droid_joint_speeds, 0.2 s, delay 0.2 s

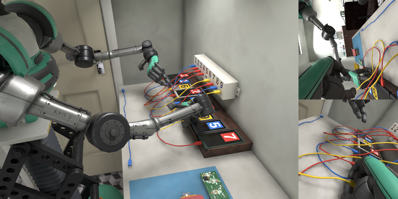R joints 48 8 -34 47 75 -71 -66, 547 -19 880, -11 18 -98, 23 96 16, 6, tips 18 32 107, 18 63 108, 7 43 74, -10 40 66, -22 40 59. L joints 35 37 -29 82 112 -75 -139, 519 115 1014, 56 -63 -54, 70 71 -12, 11, tips 15 -28 124, 15 -66 126, 7 -43 74, -10 -40 66, -21 -39 59. Torso joints 362. Base. Camera 273 -641 1418, 18 83 -52, 97 -25 -6

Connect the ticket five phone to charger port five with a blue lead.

[-0.32, 0.31, -0.04, 1.20, -0.25, 0.05, 0.68, 0.94, 0.000, 0.000, 0.000, 0.000, 0.000, 0.000, 0.000, 0.000, 0.000, 0.000, 0.000, 0.000, 0.000, 0.000, 0.000, -0.43, 0.30, 0.12, 0.60, -0.15, 0.64, 0.39, 0.88, 0.000, 0.000, 0.000, 0.000, 0.000, 0.000, 0.000, 0.000, 0.000, 0.000, 0.000, 0.000, 0.000, 0.000, 0.000, -0.001, 0.000, 0.000, 0.00]
